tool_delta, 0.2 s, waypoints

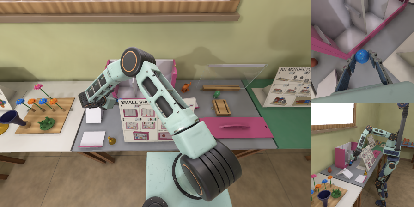R -247 717 495, 30 81 51, 87 -1 -49, 45. Base. Camera 810, 0 83 56, 100 0 0

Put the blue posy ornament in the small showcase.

R510501487501500498491 B500500500
